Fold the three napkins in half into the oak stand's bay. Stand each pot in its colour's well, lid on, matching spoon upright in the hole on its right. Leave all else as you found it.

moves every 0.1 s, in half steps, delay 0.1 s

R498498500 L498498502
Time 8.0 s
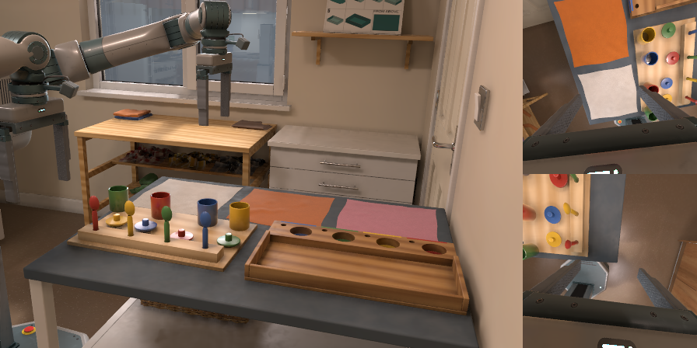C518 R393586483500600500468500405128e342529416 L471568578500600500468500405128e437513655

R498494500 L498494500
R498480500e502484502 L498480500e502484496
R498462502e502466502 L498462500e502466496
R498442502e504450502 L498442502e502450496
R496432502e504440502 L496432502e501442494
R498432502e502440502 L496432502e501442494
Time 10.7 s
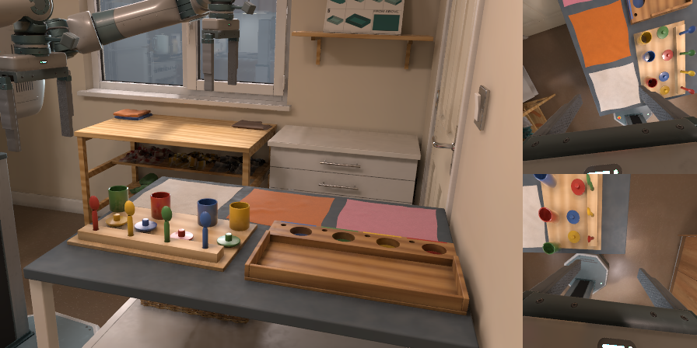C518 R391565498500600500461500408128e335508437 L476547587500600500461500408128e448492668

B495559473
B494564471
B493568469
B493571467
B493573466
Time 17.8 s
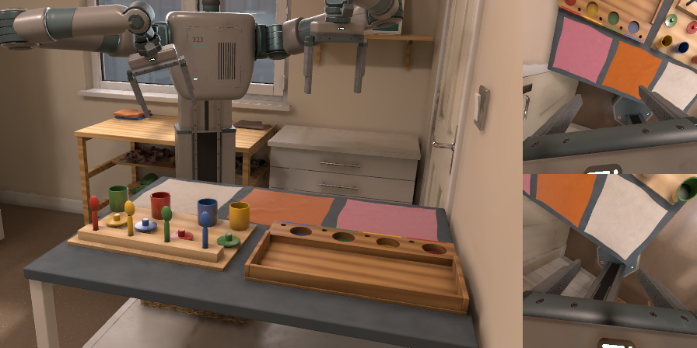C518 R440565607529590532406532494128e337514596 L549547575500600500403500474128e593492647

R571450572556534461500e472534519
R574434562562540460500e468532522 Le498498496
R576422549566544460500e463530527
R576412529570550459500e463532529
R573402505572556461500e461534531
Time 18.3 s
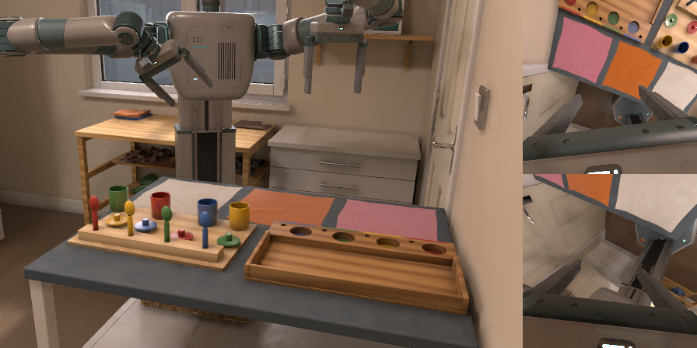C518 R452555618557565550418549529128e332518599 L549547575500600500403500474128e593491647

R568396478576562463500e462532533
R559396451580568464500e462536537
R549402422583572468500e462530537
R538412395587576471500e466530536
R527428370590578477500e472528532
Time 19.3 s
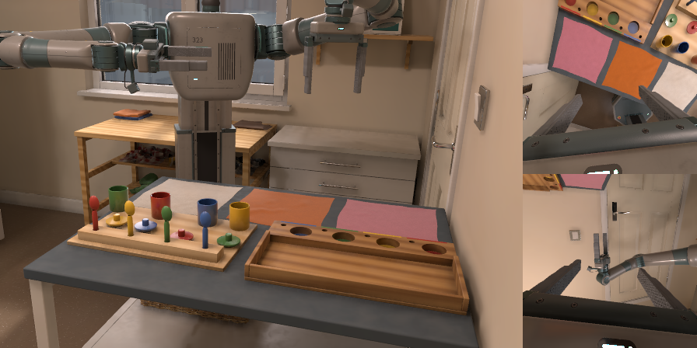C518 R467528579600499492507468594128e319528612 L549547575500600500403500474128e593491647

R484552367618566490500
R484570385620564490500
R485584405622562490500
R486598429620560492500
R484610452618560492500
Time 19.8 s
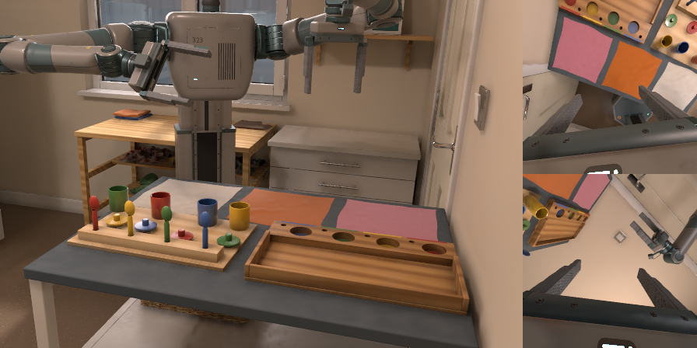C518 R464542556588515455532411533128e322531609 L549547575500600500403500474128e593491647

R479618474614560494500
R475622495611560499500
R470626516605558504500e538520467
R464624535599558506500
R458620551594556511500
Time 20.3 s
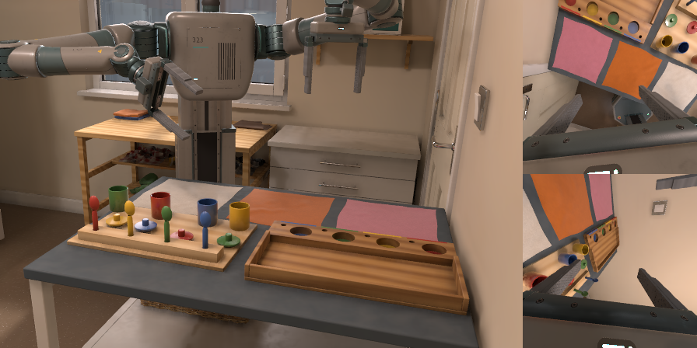C518 R459565554569551449527416453128e329535603 L549547575500600500403500474128e593491647

R451612566586556516500
R449602577581554521500e537516471
R445590583573552523500e537516473
R442578587568548526500e537516475
R440566590560544529500e532516478
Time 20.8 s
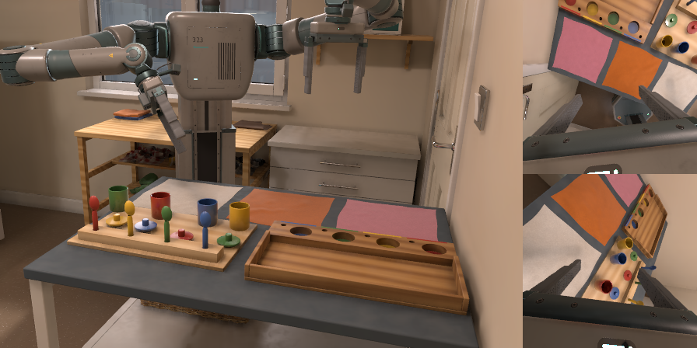C518 R449585567544582465509457410128e335537598 L549547575500600500403500474128e593491647

R440552588552540530500e534512478
R442542586546538531500e528514481
R441532580540534529500e530508482
R444524573536530530500e524512485
R448516567530526529500e524510485
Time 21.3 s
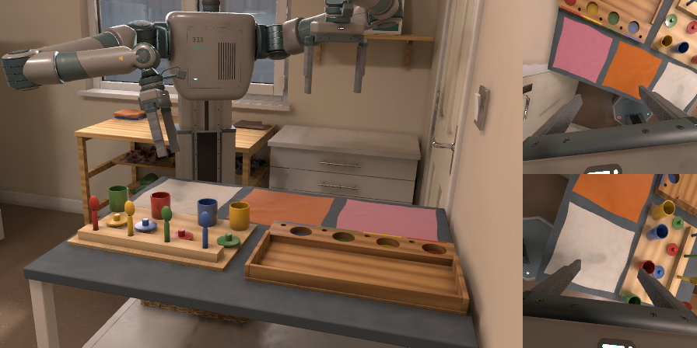C518 R437594583521597485490487401128e340540595 L549547575500600500403500474128e593491647

R453510558525522527500e523512487
R458506551521518524500
R465502542517514520500
R470500534512512517500
R477498527510508513500
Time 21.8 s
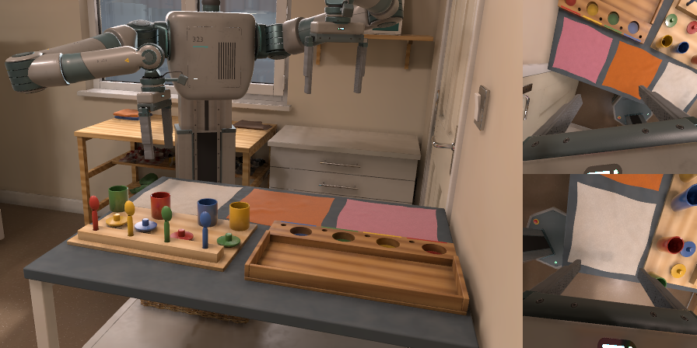C518 R429596593504600497478498402128e343541594 L549547575500600500403500474128e594491647

R484498518505506509500
R491498513
R495498507
hold
hold
hold
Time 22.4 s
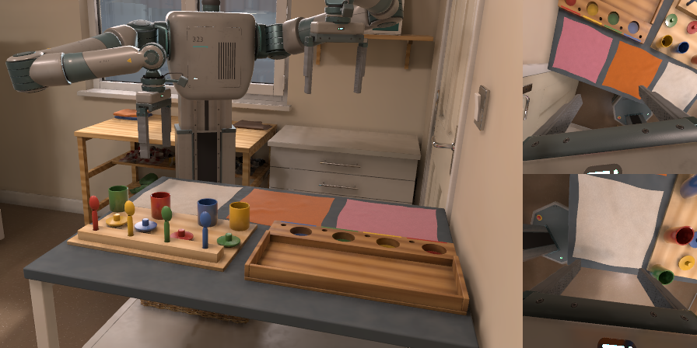C518 R427596595500600500476500403128e343540593 L549547575500600500403500474128e594491647

hold
hold
hold
R500496504
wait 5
L494504501500498500500
L486510500500494498500
L475522497502488496500e485518478
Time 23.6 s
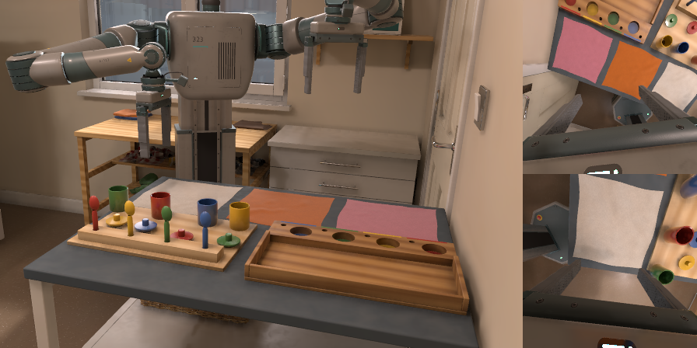C518 R427595595500600500476500403128e343540593 L548547575500600500404500473128e593491646

L463532494502482496500e478526466
L451542494501476494500e473534459
L439552493501472494500e466540450
L429560492501466494500e459546444
L417568494501462494500e452552439
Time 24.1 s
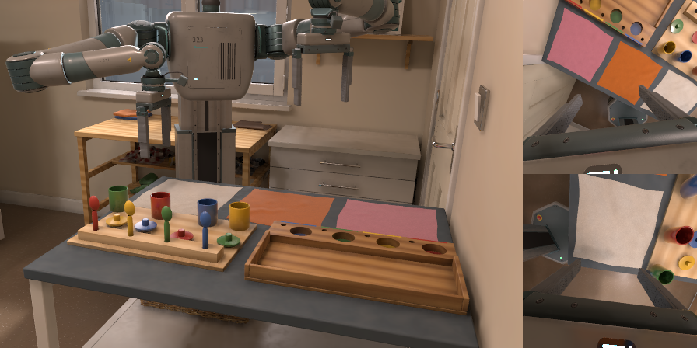C518 R427595595500600500476500403128e343540593 L540555573504600502408504461128e590495641

L407574495499460494500e448560438
L397580500497458494500e442564436
L390584505497454494500e438574437
L382584508496452497500e434578439
L377584515496452498500e431582442
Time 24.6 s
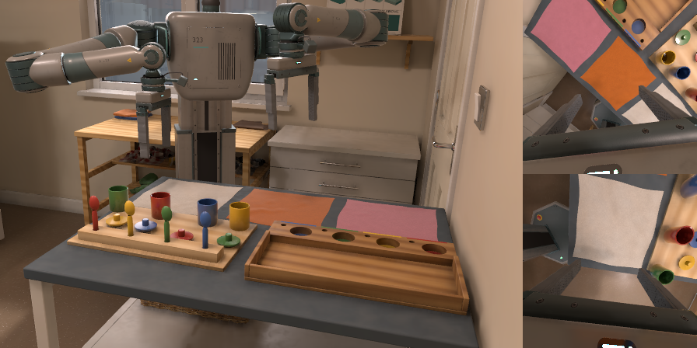C518 R427595595500600500476500403128e343540593 L522570572507600503423508436128e580506630

L375580519494452501500e434582450
Re504506500 L376576523494452503500e430584454
L378570527495452505500e431584460
L383564530495454505500e436580467
L391556531495458507500e436574471
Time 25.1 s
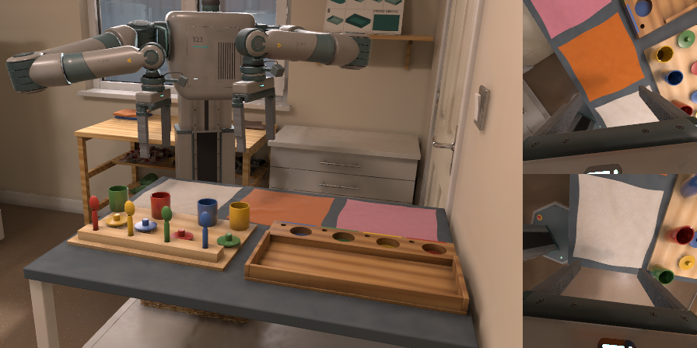C518 R427596595500600500476500403128e343541593 L495586576506600502450505413128e564525618

L399546532495462507500e441566477
L411540531497466508500e448560482
L425530527497470508500e456550487
L441524525499476506500e467542492
L456516519499482506500
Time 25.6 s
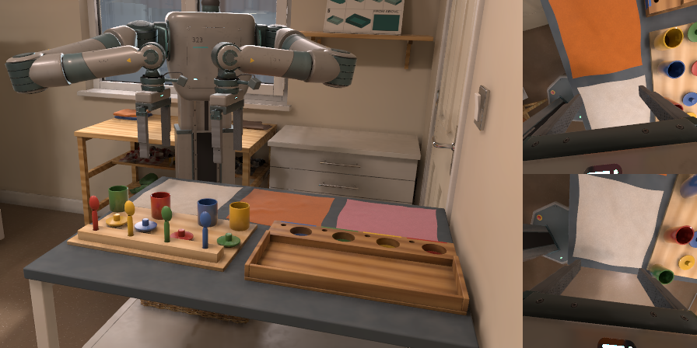C518 R427595595500600500476500403128e343541593 L478594581502600500471501404128e555535615

L471510513
L485504508
hold
hold
hold
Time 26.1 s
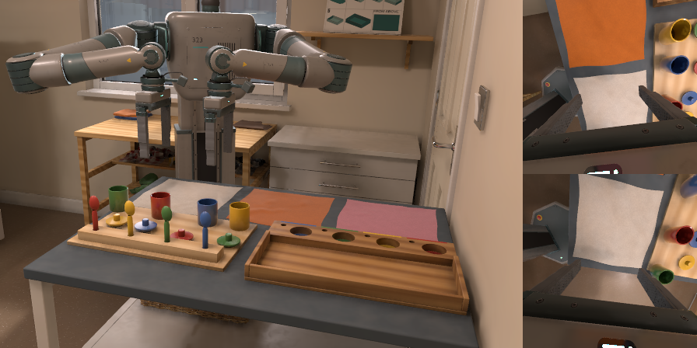C518 R427595595500600500476500403128e344541593 L474596583500600500475500403128e553538614

hold
hold
L502496504
L503496506
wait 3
R502502502500500500460 L502502502500500500460
R500522502500500500460 L500522502500500500460
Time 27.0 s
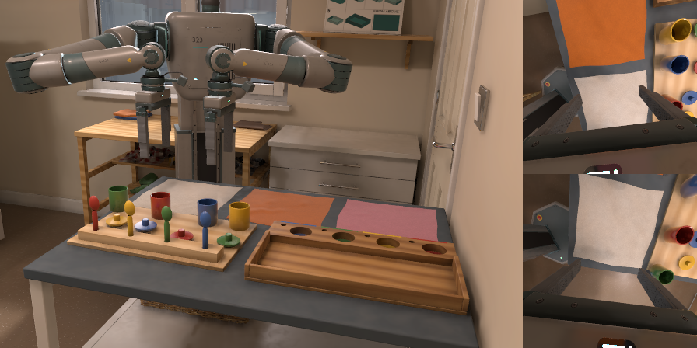C518 R427596595500600500476500403120e344541593 L474596583500600500475500403126e553538614

R500548502500500500460 L498546502500500500460
R498574504500500500460 L494574503500500500460
R497592504500500500465 L492592503500500500460
R496600502 L492602503500500500488
R497600504 L492600501
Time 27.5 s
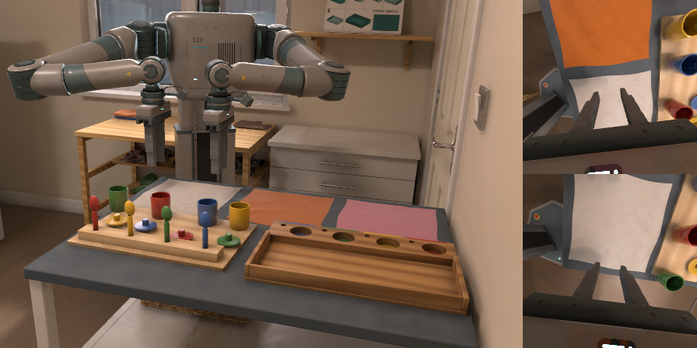C518 R427609595500600500476500403045e342548596 L473609583500600501475501403045e552546616

R498592504 L494592503498500500500
R498580504 L494580501
R498562502 L496564502
R498546502 L496546502
R500526502 L498528502
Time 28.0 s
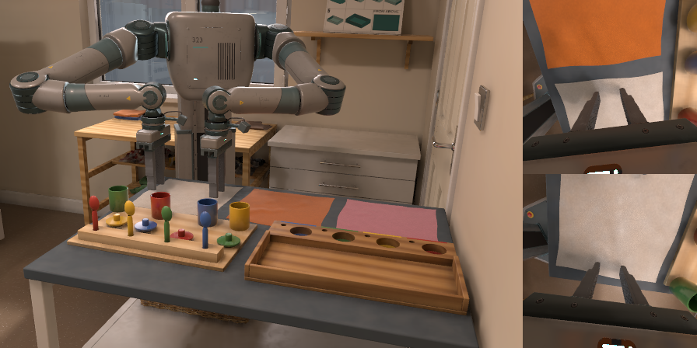C518 R426624595500600500476500403045e341556599 L472624583500600500475500403045e550555618

hold
hold
hold
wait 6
R502502502 L500502502
R502506502 L500504502e498496498
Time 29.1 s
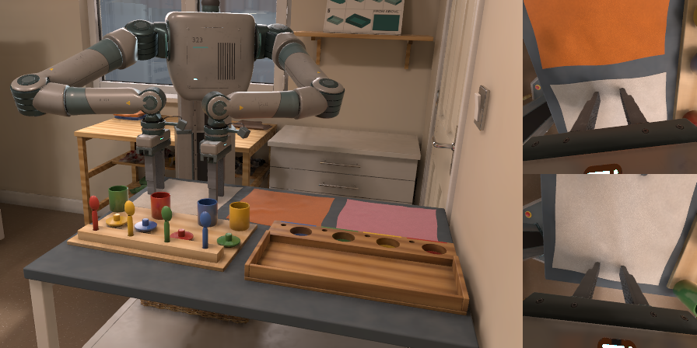C518 R426626595500600500476500403045e341557600 L472626583500600500475500403045e549556618

R502508504 L500508502
R502508504 L502506502
hold
hold
hold
R502504504500500500496 L502506502500500500495
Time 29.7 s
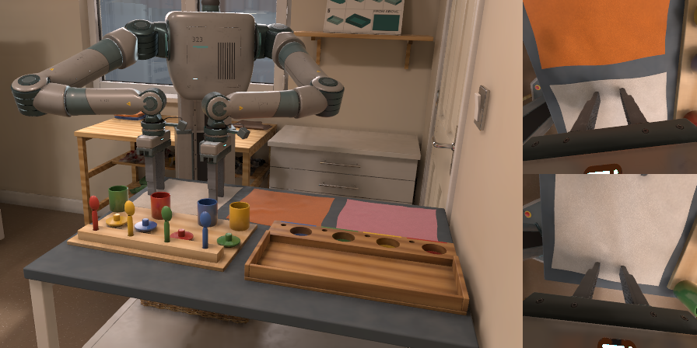C518 R426627595500600500476500403045e342557600 L472627583500600500475500403045e549556618

R502504504500500500490 L502504502500500500490
hold
R500502502500500500496 L502504502500500500496
hold
R500502502500500500495 L502504502500500500495
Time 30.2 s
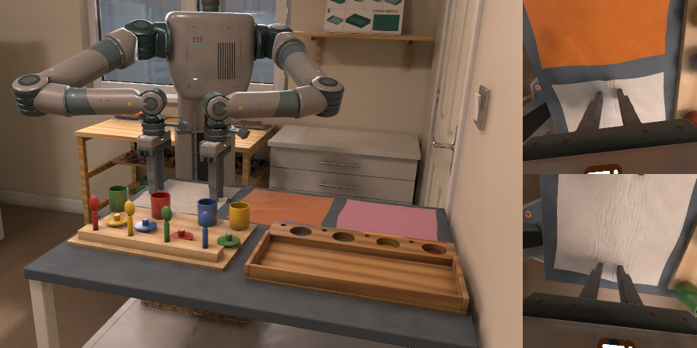C518 R426627595500600500476500403032e342557599 L472627583500600500475500403032e549556618

hold
R500502502500500500495 L502504504500498500494
hold
R500502502500500500495 L502504504500500500495
hold
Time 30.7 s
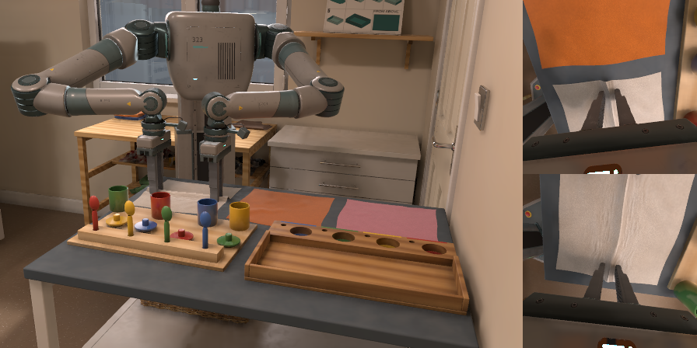C518 R426627595500600500476500403018e342557599 L472627583500600500476500403018e549556618

R500502502500500500495 L502504502500500500495
hold
R500502502500500500496 L502504502500500500496
hold
L502504502500500500497
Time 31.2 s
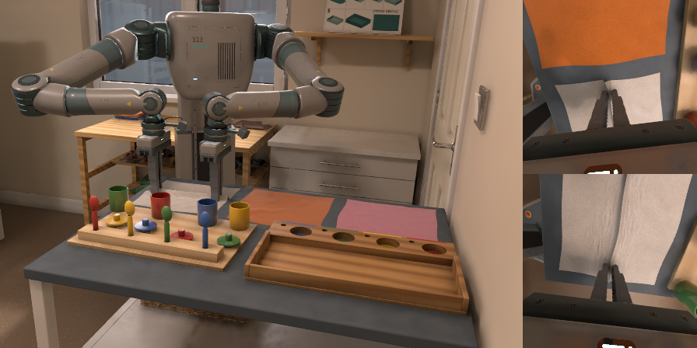C518 R426627595500600500476500403010e342557599 L472627583500600500475500403010e549556618

hold
R500504504500500500497
hold
R500502504500500500495 L502504502500500500495
hold
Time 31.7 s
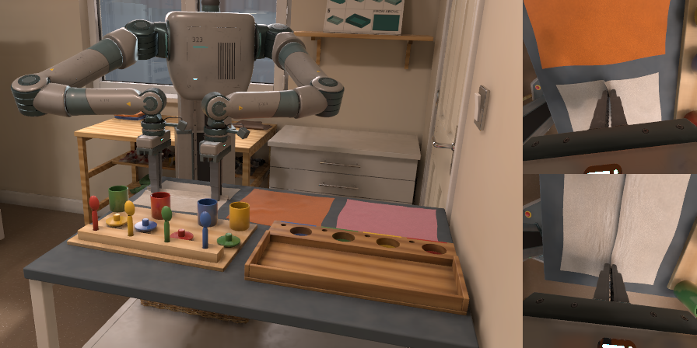C518 R426627595500600500476500403002e342557600 L472627583500600500475500403002e549556618

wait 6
R500492502 L502492502
R500480502 L502480502
R500464502 L502464502
R502448504 L500448502
R502438504 L500438504
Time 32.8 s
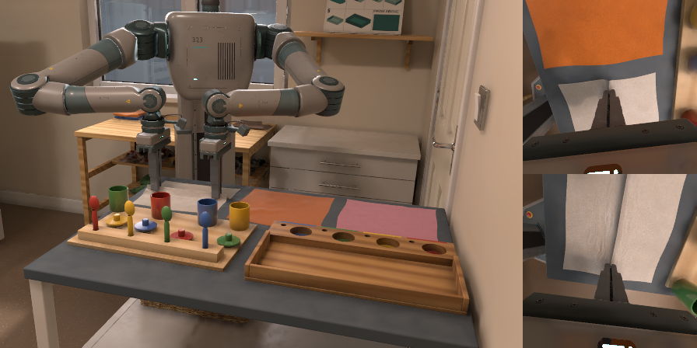C518 R426623595501600500476500403002e341555599 L472623583500600500475500403002e550554617

R500432504 L502432504
R500428502 L502428502
R500428502 L502426502
R500428502 L500428504e503456490
R500428504 L500428502
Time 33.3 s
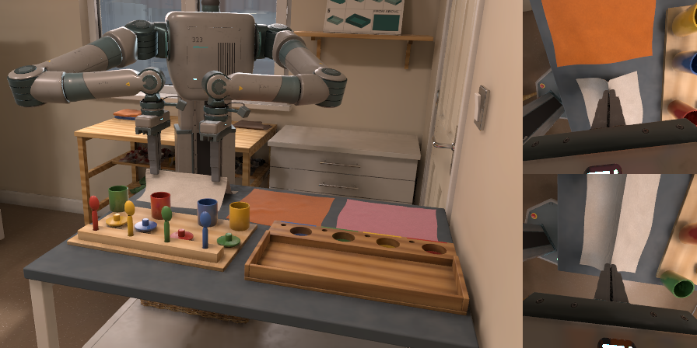C518 R426610595501600500476500403002e342549596 L472609583500600500475500403002e550547615

R500430504 L500430502
R502434504 L500434502
R502440502 L502440502
R502448502 L502448504
R502456502 L502456504
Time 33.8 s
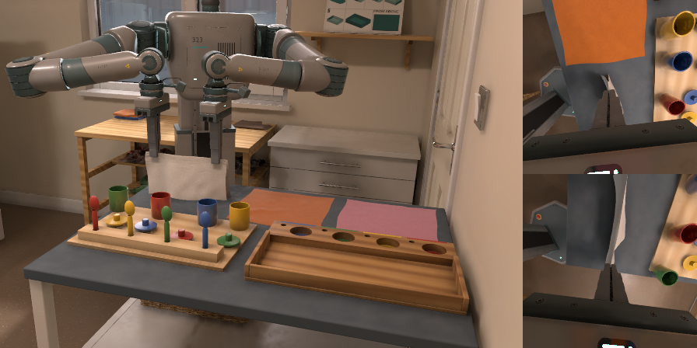C518 R426598595500600500476500403002e342544594 L472598583500600500475500403002e550540614

R500464504 L502466504
R500476504 L502476502
hold
hold
hold
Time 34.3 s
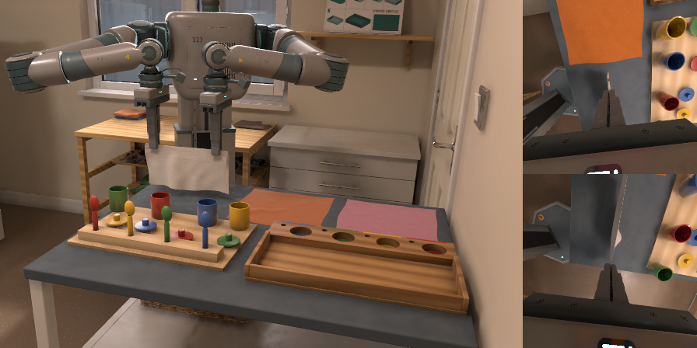C518 R426593595500600500476500403002e343540593 L472593583500600500475500403002e550537613

hold
L500498504
hold
hold
hold
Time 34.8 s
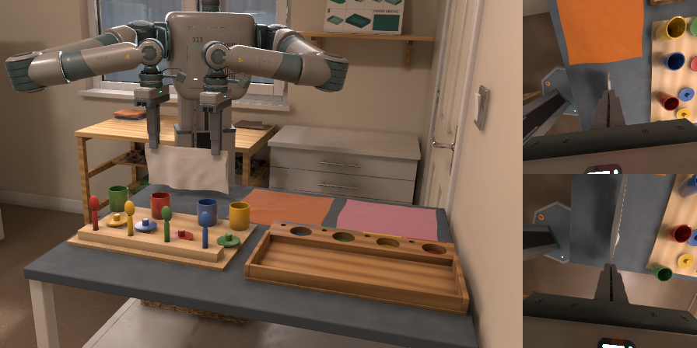C518 R426593595500600500476500403002e343540593 L472593583500600500475500403002e550537613

hold
hold
hold
hold
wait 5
B503504500
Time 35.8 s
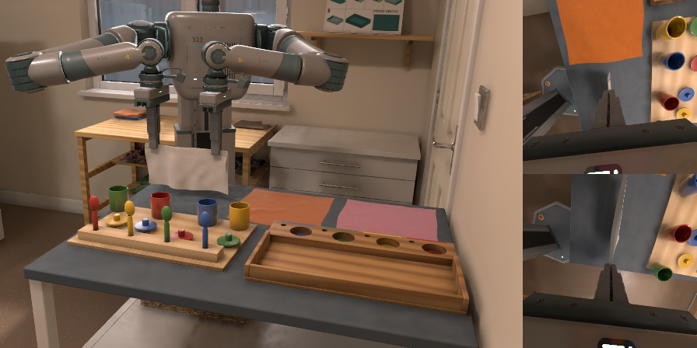C518 R426593595500600500476500403002e343540593 L472593583500600500475500403002e550537613

B511514500
B521527500
B530537500
B535544500
B537547500
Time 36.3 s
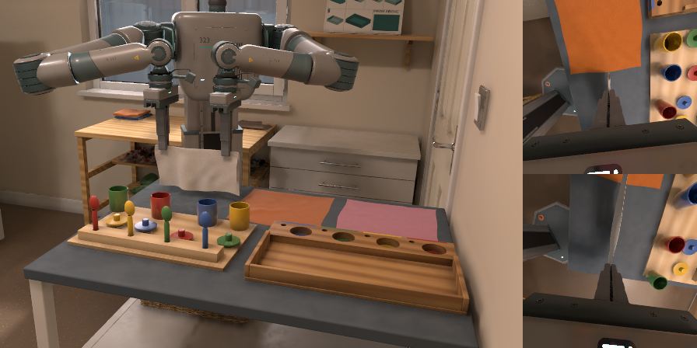C518 R440593589501600500476500403002e361541585 L486593577501600500475500403002e567537606

B535546500
B531539500
B523529500
B514517500
hold
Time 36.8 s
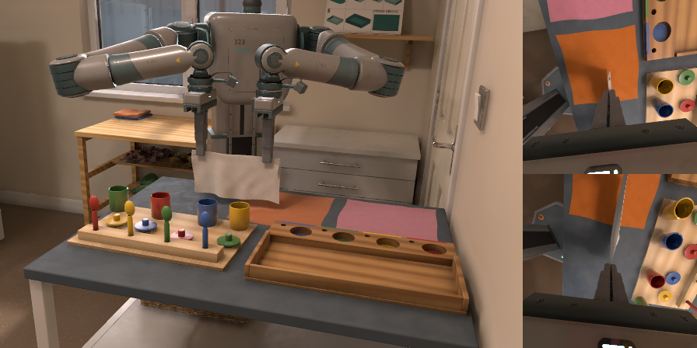C518 R464593579500600500476500403002e381540577 L510593567500600500475500403002e588537597

hold
hold
hold
hold
hold
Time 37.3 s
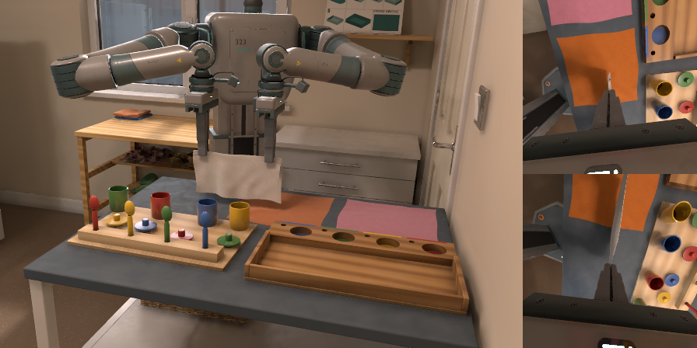C518 R463593579501600500476500403002e381540577 L509593567501600500475500403002e588537597

hold
hold
hold
hold
hold
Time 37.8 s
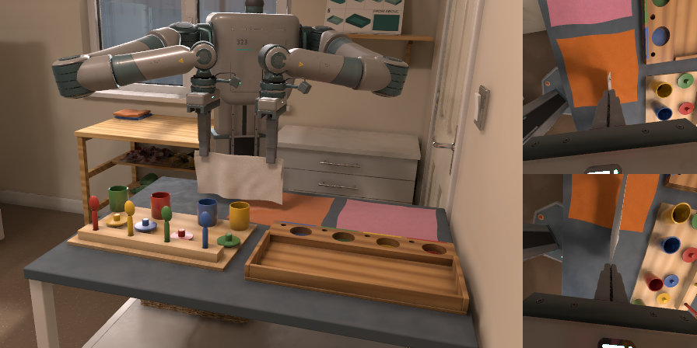C518 R464593579500600500476500403002e381540577 L510593566500600500475500403002e588537597

hold
hold
hold
hold
hold
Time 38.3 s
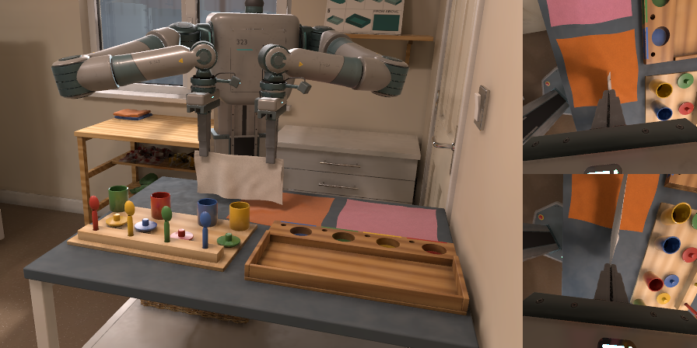C518 R464593579500600500476500403002e381540577 L510593566500600500475500403002e588537597

hold
R524496495498500500500 L524496497498500500500
R545492489496500502500e547486468 L547492490498500502500
R568490482e567474456 L568490482496500502500
R580490476494500503500 L580490476494500503500
R583488472492500503500 L583490472492500503500
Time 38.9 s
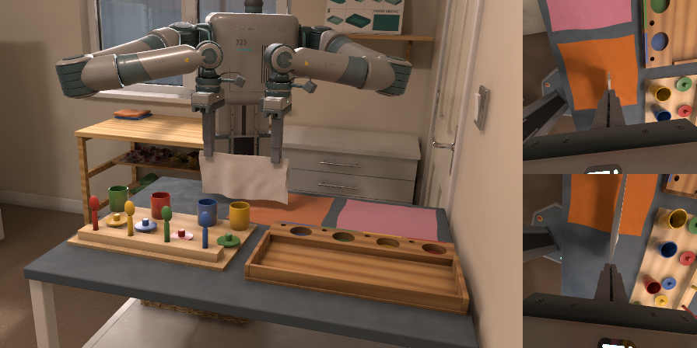C518 R470592577500600499476499403002e390538571 L516592564500600499475499403002e595536599

R583488468490500501500 L585488468492500501500
R584488464490500501500e586468462 L586488464490500501500
R588488459488500501500e590460463 L588488459490498501500
R589488455488500501500e591462467 L589488455488498503500
R589488451486500504500 L591490451486500504500
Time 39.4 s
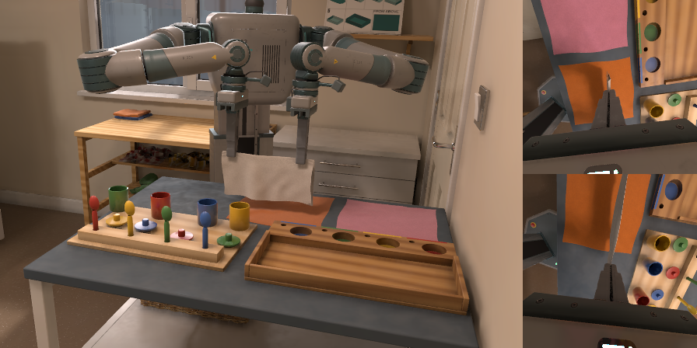C518 R485591570498600494476494403002e403534565 L531591558498600494476494403002e605535604

R588488447484500504500 L590488447484500504500
R588488443482500504500 L588490443482500504500
R587488435480500504500 L587488437480500504500
R586488427478500505500 L586488427478500505500e544498533
R583488418474500505500 L585488417476500505500e538500530
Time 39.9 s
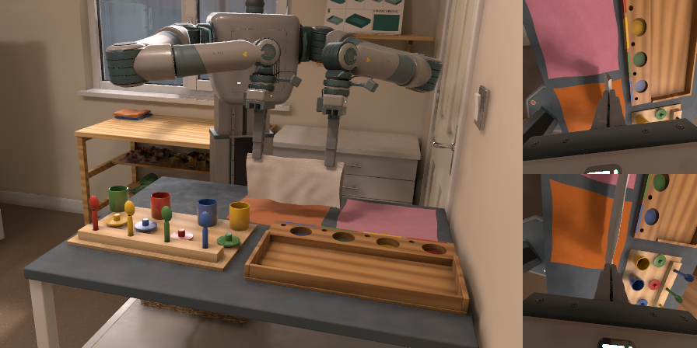C518 R502589560495599485476484404002e422530560 L548589547495599484476484404002e616535611

R580488408472500505500 L582488408472500505500e529502523
R573488401470500506500 L573490401470500506500e522506519
R564490396468500506500 L564490396468498506500
R552492395466500506500 L552492395466498506500
R540494395466498506500 L542494396467500508500
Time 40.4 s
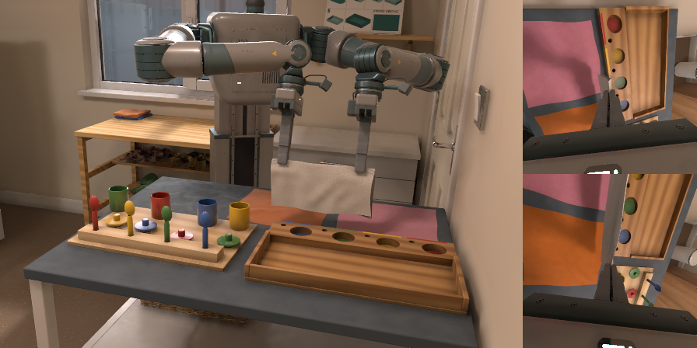C518 R519587540491594467477465409002e442526559 L564587527491594466477465409002e623536617

R530496394464498506500 L532496394465500508500
R521498391465498508500 L523498392465500508500
R513498386463500508500e539496503 L515498387463500508500e485526496
R506500384463500508500e535498504 L509500386463500508500e469530479
R500500385463500508500e529502503 L501500387463500508500e474522487
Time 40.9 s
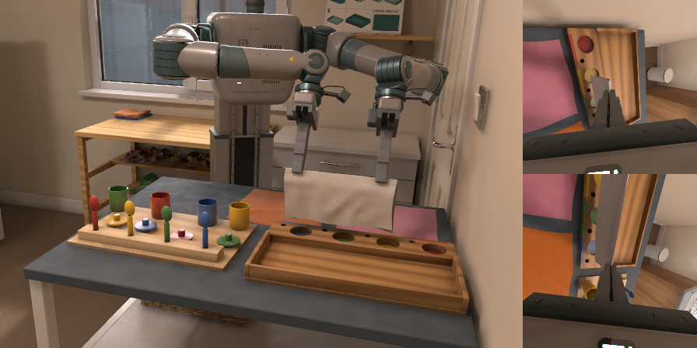C518 R525587519486583447480445419002e450524560 L571587506486583447480445419002e621540616

R493502388465498508500 L491502390465498508500e452538471
R485502393468498506500e514526502 L485502395468498506500
R478504398470498506500 L478504400470498506500
R474508404474500505500 L474508404472500505500
R471512409474500505500 L471510409474500505500
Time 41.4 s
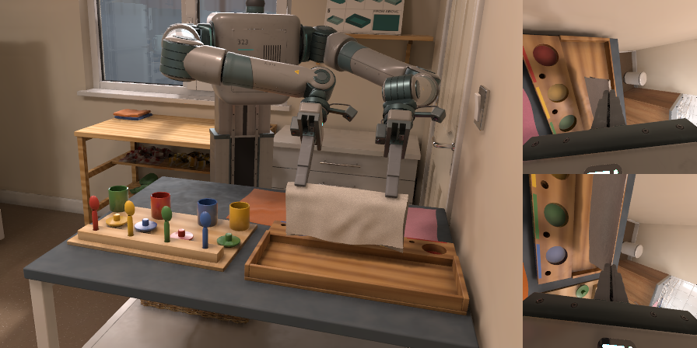C518 R524588497482570430483428432002e453527560 L570588485482570430483428432002e612546611

R474512415478500505500 L472512415478500505500
R474514420480500504500 L474514420480498504500
R477516424482498504500 L475514424482498504500
R478516432484498504500 L478514432484498504500
R484512452 L482508454
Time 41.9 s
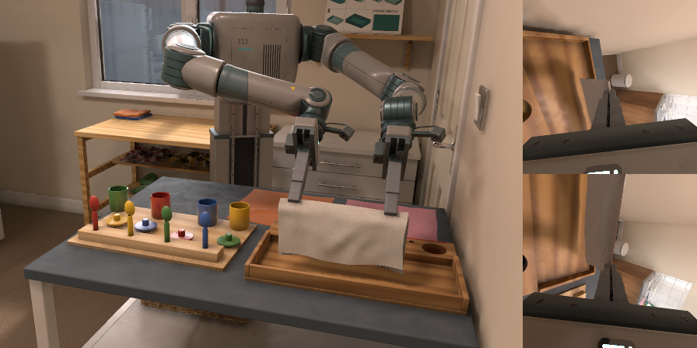C518 R519591481480559422486419443002e454532561 L565591468480559422486419443002e597550604

L489504475492500501500
R495500493496500500500
hold
hold
hold
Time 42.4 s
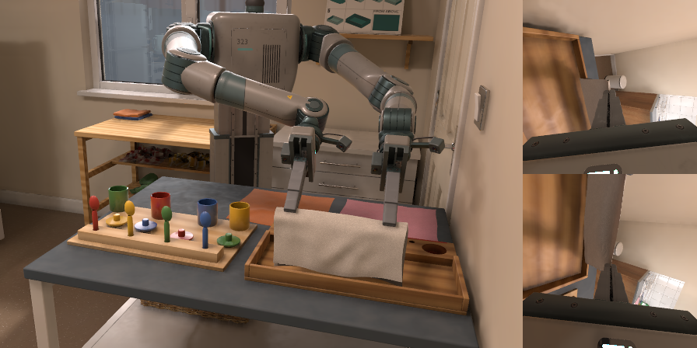C518 R518592476480556419487417446002e454533561 L564592463480556419486417446002e593551602

hold
hold
R496498502 L497496506
R496498502
L495496507
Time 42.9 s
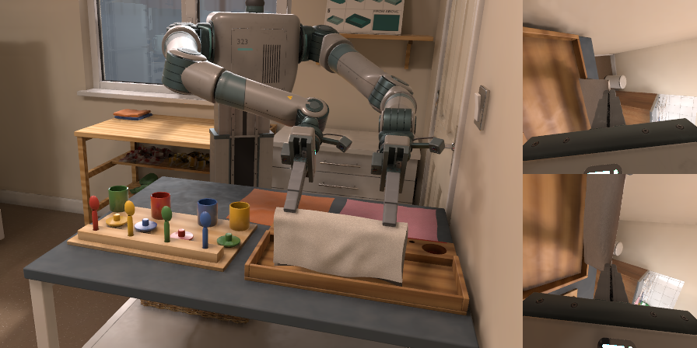C518 R518592476480556419487417446002e454533561 L563592463480556419486417446002e593551602

L497496506
hold
hold
R498498502
hold
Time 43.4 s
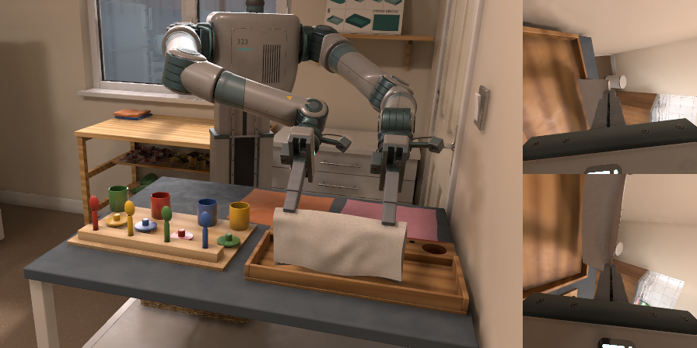C518 R517592476480556419487417446002e454533561 L563592463480556419486417446002e593551602

hold
hold
hold
hold
hold
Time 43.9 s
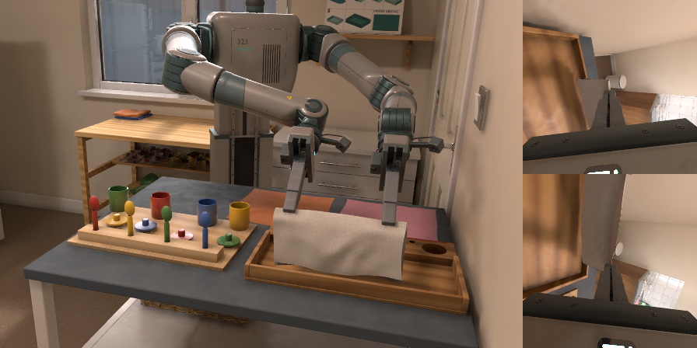C518 R517592476480556419487417446002e454533561 L563592463480556419486417446002e593551602

hold
hold
hold
hold
hold
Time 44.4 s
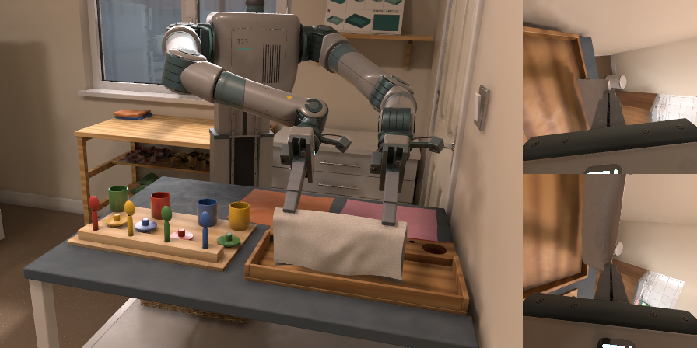C518 R517592476480556419487417446002e454533561 L563592463480556419486417446002e593551602

hold
R498506502 L498506504
R498516504 L499516506502500500500
R499526506502500500500e514514502 L499526508
R501530510 L499530512504500500500
R502530514504500500500 L500530516e496508498
